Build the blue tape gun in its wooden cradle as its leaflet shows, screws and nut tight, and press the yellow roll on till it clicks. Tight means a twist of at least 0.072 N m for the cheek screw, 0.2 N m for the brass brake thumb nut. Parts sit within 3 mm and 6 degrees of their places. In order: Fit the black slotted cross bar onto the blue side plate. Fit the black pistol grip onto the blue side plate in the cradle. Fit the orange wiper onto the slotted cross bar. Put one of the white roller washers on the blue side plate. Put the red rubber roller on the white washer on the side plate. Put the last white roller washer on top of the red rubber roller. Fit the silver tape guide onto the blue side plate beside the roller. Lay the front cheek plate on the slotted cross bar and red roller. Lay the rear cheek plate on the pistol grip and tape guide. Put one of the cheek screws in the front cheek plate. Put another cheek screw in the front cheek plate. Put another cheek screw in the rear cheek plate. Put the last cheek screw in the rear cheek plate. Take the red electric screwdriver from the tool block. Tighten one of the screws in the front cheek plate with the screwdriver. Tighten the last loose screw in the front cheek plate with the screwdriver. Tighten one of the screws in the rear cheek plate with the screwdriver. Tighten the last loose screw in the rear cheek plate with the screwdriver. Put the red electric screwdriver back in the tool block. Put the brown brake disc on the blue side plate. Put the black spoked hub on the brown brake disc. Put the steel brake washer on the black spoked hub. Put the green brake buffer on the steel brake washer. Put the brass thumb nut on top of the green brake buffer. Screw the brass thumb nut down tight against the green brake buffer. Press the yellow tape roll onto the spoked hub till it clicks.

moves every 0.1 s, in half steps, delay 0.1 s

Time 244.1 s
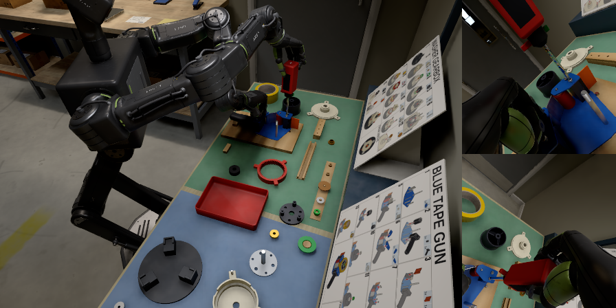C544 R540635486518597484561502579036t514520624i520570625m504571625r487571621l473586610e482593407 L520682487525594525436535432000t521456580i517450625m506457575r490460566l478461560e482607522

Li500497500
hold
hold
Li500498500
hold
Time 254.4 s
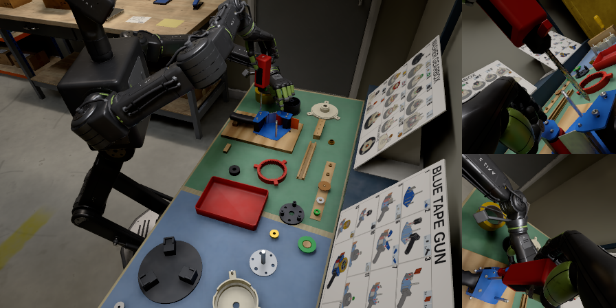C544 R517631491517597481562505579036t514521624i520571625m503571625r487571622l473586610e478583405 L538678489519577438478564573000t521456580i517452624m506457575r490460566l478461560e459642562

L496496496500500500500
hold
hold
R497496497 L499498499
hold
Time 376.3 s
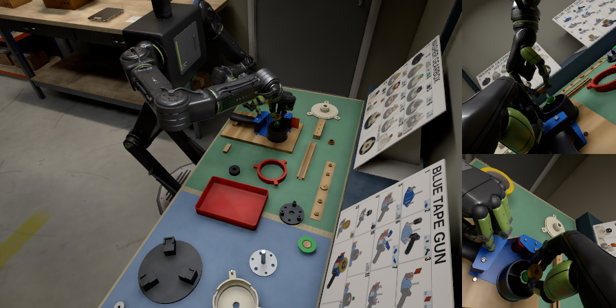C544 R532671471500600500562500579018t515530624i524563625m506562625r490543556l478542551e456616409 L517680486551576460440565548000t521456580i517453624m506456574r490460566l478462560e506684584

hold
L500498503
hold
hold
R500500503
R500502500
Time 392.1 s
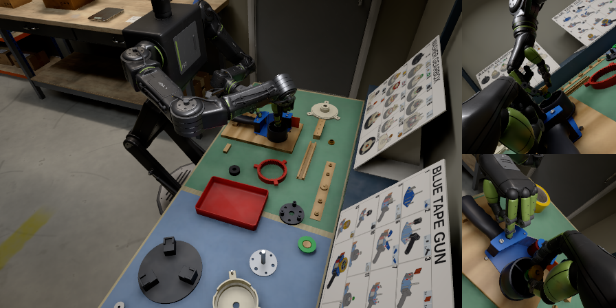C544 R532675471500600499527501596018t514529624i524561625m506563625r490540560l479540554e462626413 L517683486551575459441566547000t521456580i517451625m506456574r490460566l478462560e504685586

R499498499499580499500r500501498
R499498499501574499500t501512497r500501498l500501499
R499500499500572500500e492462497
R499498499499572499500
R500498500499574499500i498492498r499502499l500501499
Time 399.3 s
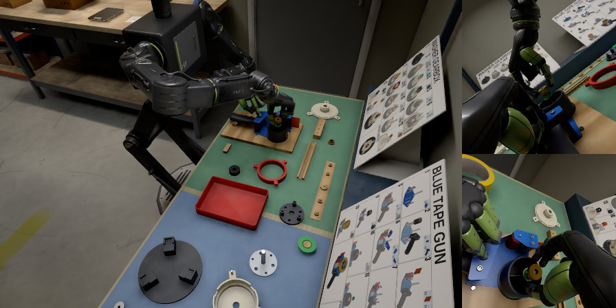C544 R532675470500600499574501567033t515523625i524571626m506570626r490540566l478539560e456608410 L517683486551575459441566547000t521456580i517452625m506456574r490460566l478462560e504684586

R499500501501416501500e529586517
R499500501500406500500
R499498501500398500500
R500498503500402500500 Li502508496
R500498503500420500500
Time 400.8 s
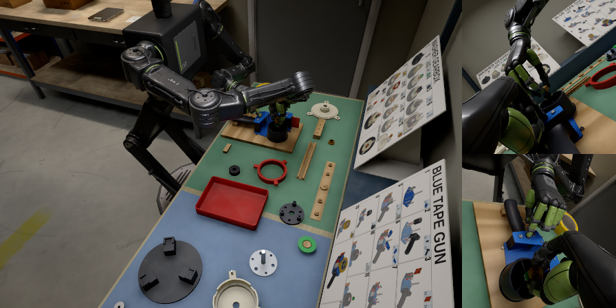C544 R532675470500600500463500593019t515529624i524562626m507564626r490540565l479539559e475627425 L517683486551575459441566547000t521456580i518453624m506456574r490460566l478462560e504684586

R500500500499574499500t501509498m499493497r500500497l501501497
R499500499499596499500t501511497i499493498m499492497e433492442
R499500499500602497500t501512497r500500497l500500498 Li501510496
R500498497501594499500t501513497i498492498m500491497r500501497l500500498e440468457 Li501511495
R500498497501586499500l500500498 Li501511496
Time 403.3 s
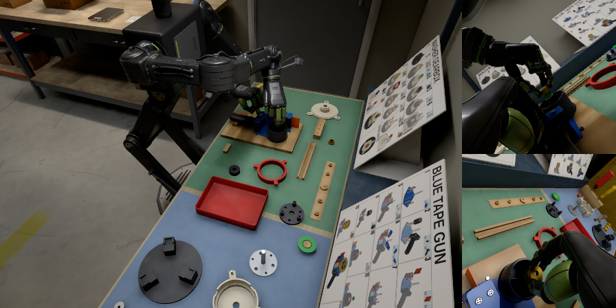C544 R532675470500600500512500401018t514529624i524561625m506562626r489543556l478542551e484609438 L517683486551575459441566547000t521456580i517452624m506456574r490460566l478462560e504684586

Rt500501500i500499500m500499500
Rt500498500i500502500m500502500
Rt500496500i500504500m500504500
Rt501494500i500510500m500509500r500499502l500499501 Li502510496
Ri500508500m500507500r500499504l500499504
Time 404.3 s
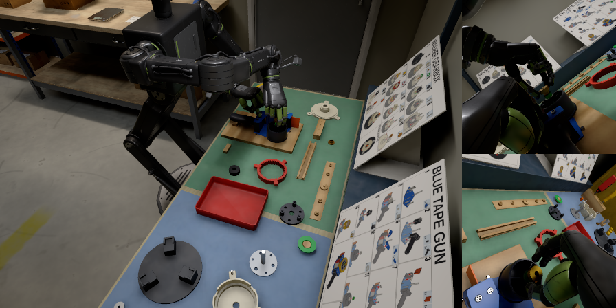C544 R532675471500600500520500402033t515523624i524571626m506570625r490541563l478540557e484608437 L517683487551575459441566547000t521456580i519453624m506456574r490460566l478462560e504684586

R496498498501408501500r500499503
R497498500501396501500r500500502e440484433
R497500500500390500500l501499501 Li501508496
R499498501500390500500e426496432
R497498500501394501500
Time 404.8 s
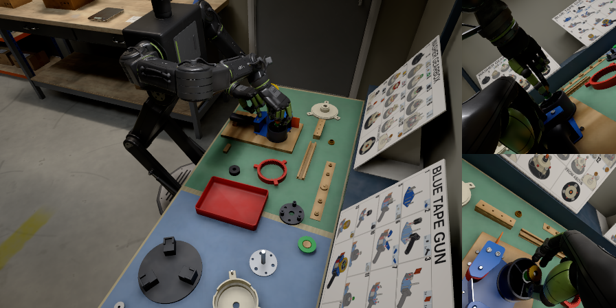C544 R532675470499600500590500457033t515523624i524571626m506570625r490540566l478539559e470604422 L517683486551575459441566547000t521456580i517452624m506456574r490460566l478462560e504684586

R500498500501402501500e442492458 Li501508497
R500500500503416500500e462486478 Li503513494
R500498500503430500500 Li501509496
R500498500501436501500 Li501510496
R500498500500438500500
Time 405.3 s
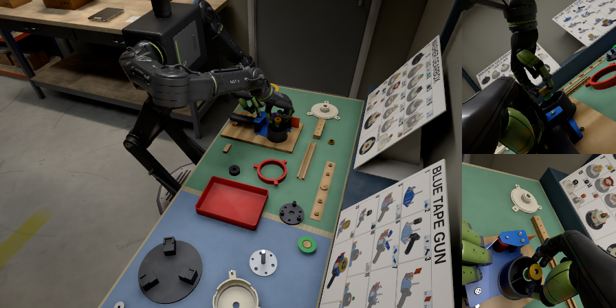C544 R532675470499600500594501535033t515523624i524571626m506570625r490540566l479539559e457602412 L517683486551575459441566547000t521456580i517452624m506456574r490460566l478462560e504684586

R500498500501440499500e494532490
R499500501501440499500e495564486 Li502511495
R499500501500436500500e507580493 Li502512495
R499498501500424500500e521590505 Le499500501
R499498501501414501500e534586520
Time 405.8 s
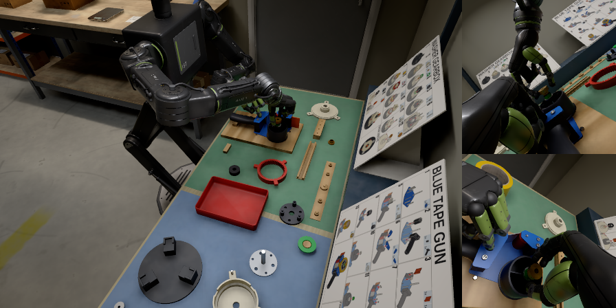C544 R532675470500600499559501581033t515523624i524571626m506570625r490540566l479539559e457613410 L517683486551575459441566547000t521456580i517453624m506456574r490460566l478462560e504684586

R499500501501404501500 Li503513494
R500500503500396500500
R500498503500406500500
R498498504499424501500t500503500i500497500m500498500
R499496501497454500500t500505500i500494500m500495500
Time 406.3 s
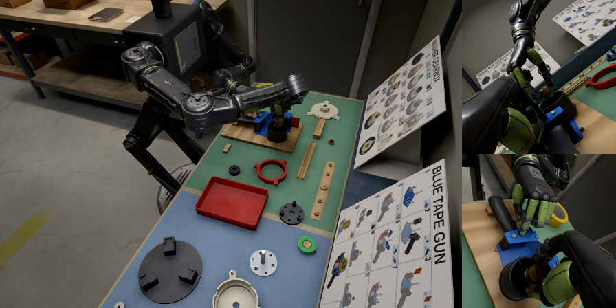C544 R532675470500600501476499597033t515523624i524571626m506570625r490540566l479539559e470627420 L517683486551575459441566547000t521456580i517454624m506456574r490460566l478462560e505685586

R500496500497482500500t500505500i500494500
Rt500505500i500494500m500495500
Rt500505500i500494500m500495500
Rt500499500i500496500m501500500
Rt501505499i499497499m500498499
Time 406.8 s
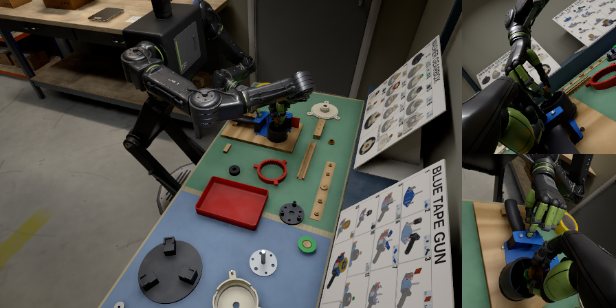C544 R532675470500600500463500593020t515529625i524563626m506564626r490540566l479539559e475627425 L517683486551575459441566547000t521456580i517454624m506456574r490460566l478462560e505685586

Rt501511497i499495498m500496498r500500497l500500498
Rt501512497m500495498l501500497
R499500501500522500500i499494498m500494498r500500497
R499500501499550499500r500500497l501501497e465494464
R497500500499578499500
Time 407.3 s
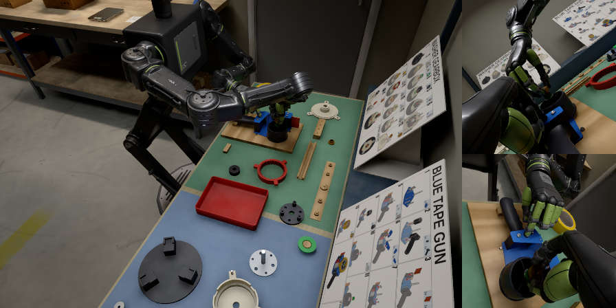C544 R532675470499600500474500597019t515530624i524562625m507564625r490540563l479539556e474627424 L517683486551575459441566547000t521456580i517454624m506456574r490460566l478462560e505685586

R499500499500598497500t501511497i498494498m499494498r500500497l500500498
R500500500500600497500t501513496i498493498m499493497r500501497l500500498e434486449
R501500499500592497500t502514496i498492498m500492497l500500498e448464463
R501500499500584497500r500501497l500501498
R501500499499576499500
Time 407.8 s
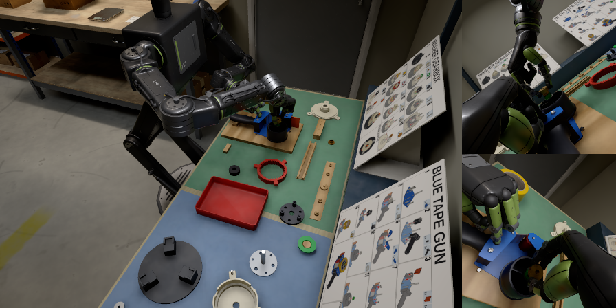C544 R532675470500600500555501584018t516531624i524563626m506564625r490541558l479540553e458622411 L517683486551575459441566547000t521456580i517454624m506456574r490460566l478462560e504684586

R501500499499570499500t500514496r500501498l500501499e485464492
R501498499499568499500l500501499e497460500
R500498497500570500500
R500500497499574499500
R501500499499578499500e523494514 L497514503
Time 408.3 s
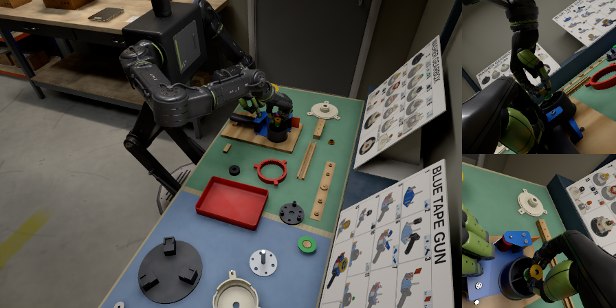C544 R532675471499600500595501532018t516530624i524563626m507564625r490542556l478542551e455613409 L517683486551575459441566547000t521456580i517454624m506456574r490460566l478462560e504684586

R501498499499588499500
R501498499499602499500
R501498499499610499500e576500558 Li502512494
R501498499499612499500
R500498497497612500500e574510571 Li502511495
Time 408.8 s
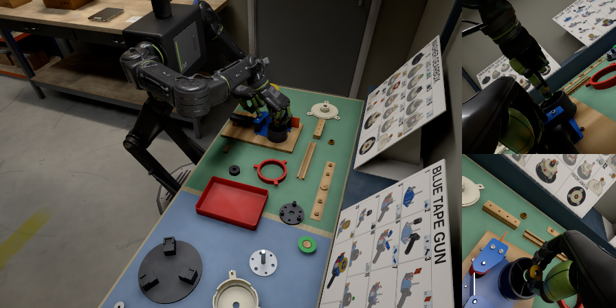C544 R532675471500600501584500445018t515529625i524561626m507563625r490542556l478542551e468613418 L517683486551575459441566546000t521456580i520454624m506456574r490460566l478462560e505685586

R499498499499610501500i499494498m499495498r500501500e568484579
R499498499500594500500e552456574
R499496499499572499500e536456562
R499496499499544501500 Li502511495
hold
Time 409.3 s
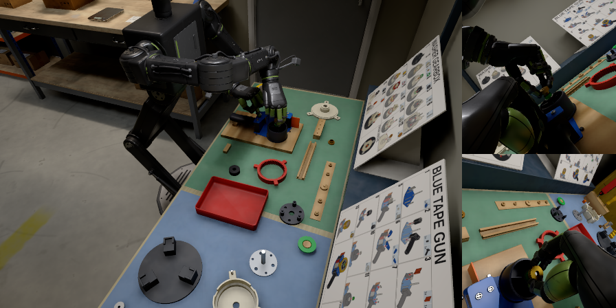C544 R532675470500600499513499401018t514529624i524561625m506563625r490543556l478542551e484607438 L517683486551575458441566547000t521456580i518454624m506456574r490460566l478462560e504684586

R496496498
Li502512494
hold
Rt502514496i499495498m500495498 Li503513494
Rt501506498i500498499m500498499
Rt500499500i500501500m500501500
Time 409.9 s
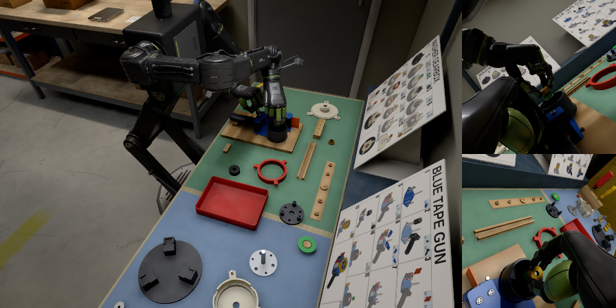C544 R532675470500600499512499401018t514529624i524561625m506563625r490543556l478542551e484608438 L517682486551575458441566547000t521456580i518455623m506456574r490460566l478462560e504684586

Rt500497500i500503500m500503500 Li503511495
Rt500496500i500505500m500505500
Rt500495500i500508500m500506500r500499502l500499503 Li502510495
Rt501497500r500498506 Li502509495
Rl501498506
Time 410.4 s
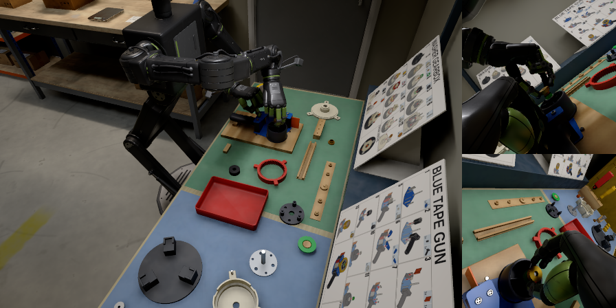C544 R532675470500600500512500401029t514524625i524567625m506568625r490542557l478541552e484607438 L517682486551575459441566547000t521456580i518455623m506456574r490460566l478462560e504684586

R500500500500498500500t501500500
R500500500500476500500r500500502l500500503 Li502509496
R499498501500446500500r500500502l500500502
R499498499500420500500r500500502e462480451
R497498497501402501500r500500502 Li499511495
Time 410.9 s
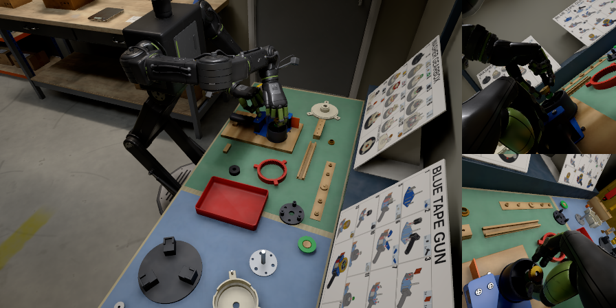C544 R532675471500600499531500405033t515523625i524570625m506571625r490541563l478540558e482606435 L517682487551575459441566546000t521456580i521454624m506456574r490460566l478462560e505684586

R497500497501392501500r500500502l501500501e436484431 Li499513494
R497500497503390500500 Li501512494
R497498500503392500500 Li503512494
R499498501500394500500e432502445
R499498501500406500500e450484467 Li503512494
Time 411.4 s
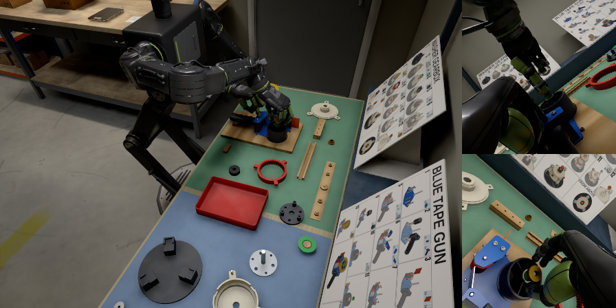C544 R532675470499600500596501473033t515523625i524570625m506571625r490541566l479539559e465604417 L517682486551575459441566547000t521456580i518455623m506456574r490460566l478462560e505685586

R499498501503424500500
R500500500503434500500e478488490
R500498500500438500500
R500498500500442500500
R500498500500442500500e495546486
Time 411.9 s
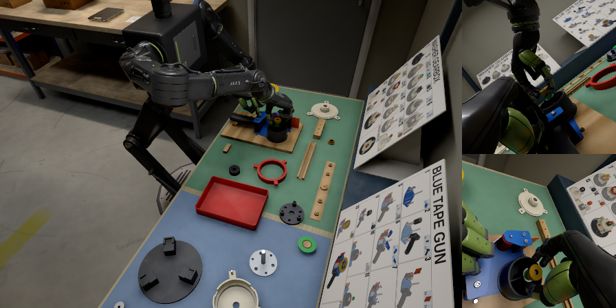C544 R532675470500600499590501544033t515523625i524570625m506571625r490541566l479539559e457601412 L517682486551575459441566547000t521456580i518455623m506456574r490460566l478462560e505684586

R500500500500442500500e501574486
R499500499501436501500e507584493
R499500501501424501500e519592507 Le499502501
R497498503500412500500e537584523
R499500501500402500500
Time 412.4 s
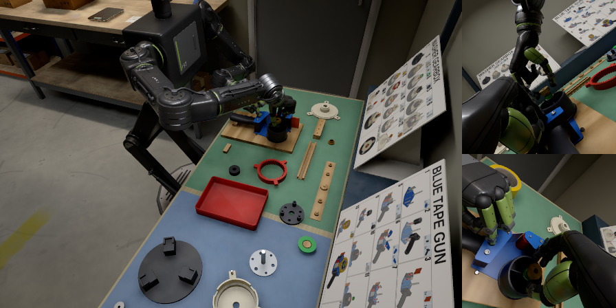C544 R532675470500600500549501587033t515523625i524570625m506571625r490541566l479539559e458619411 L517682486551575459441566547000t521456580i518456623m506456574r490460566l478462560e505684586

R500498503500396500500
R500498503500408500500
R500496503499430501500t500505500i500495500m501496500e552494550
R499498501499460501500t500506500
Ri500495500m500496500
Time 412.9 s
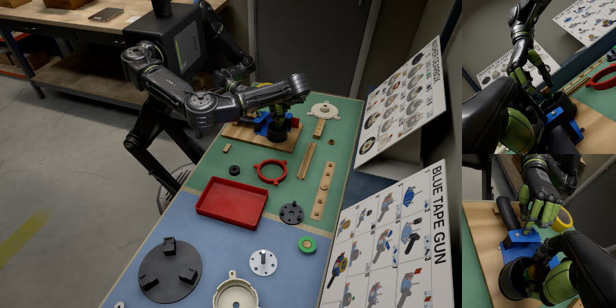C544 R532675470500600501469500595031t515524625i524569625m506570625r490541566l479539559e473626423 L517682486551575459441566547000t521456580i518456623m506456574r490460566l478462560e505684586

Rt500505500i500495500m500495500
Rt500505500i500495500
Rt500499500i500495500m500495500
Rt500505498i499498499m500499499
Rt501511497i499496498m500497498r500500498l500500498
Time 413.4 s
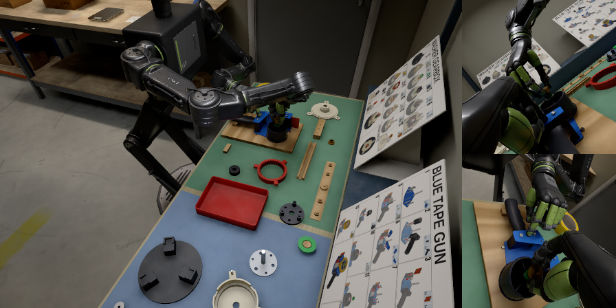C544 R532675470500600500463500593020t515529625i525563626m507564626r490541566l479539559e475626425 L517682486551575459441566547000t521456580i518456623m506456574r490460566l478462560e505684586

R500498500500502500500t502517495i498494497m499495497r500500497
R500498500500526500500t502515496l500500497
R499498501499558499500i499493498m500494498r500500497
R499498501499584499500t501513496i499492498m500494498r500500497l501500498e441496446
R500500500499600499500l501501498
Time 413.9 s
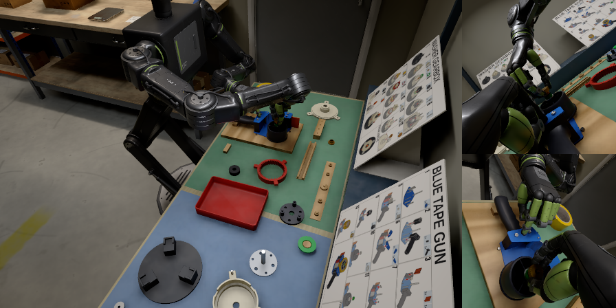C544 R532675470500600499483501599018t515531624i524563625m506564625r490541562l479539556e471626421 L517682486551575459441566547000t521456580i518456623m506456574r490460566l478462560e505684586

R500498500500598497500r500500497l500501498e435474451
R499498499500588497500e450460464
R500498500501582499500r499501497l500500498
R500498500501576499500
R500498500500572500500l500501498e488452495
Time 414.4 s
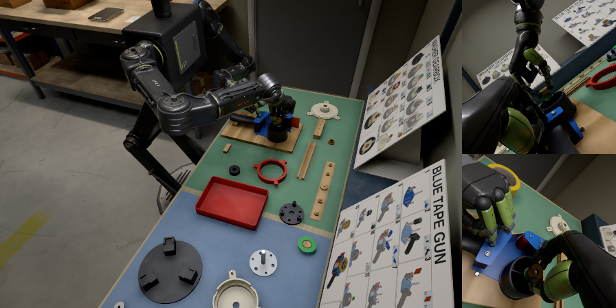C544 R532675470500600499563501577018t515531624i524563625m506564625r490541558l479540553e456619409 L517682486551575459441566547000t521456580i518455623m506456574r490460566l478462560e505684586

R500498500500570500500
R500498500499572499500r500501499
R500498500499576499500
R501498499499580499500
R503498500499592499500e550498533
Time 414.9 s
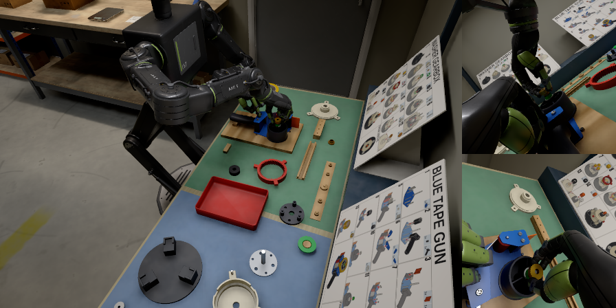C544 R532675470500600500598500521018t515531624i524563625m506564625r490542557l478541552e457612410 L517682486551575459441566547000t521456580i518455623m506456574r490460566l478462560e505685586

R503496500499606499500
R501496499500610497500
R501496499500612497500e574508565
R501496499500612500500e573504577
R500496500499606501500e565486579
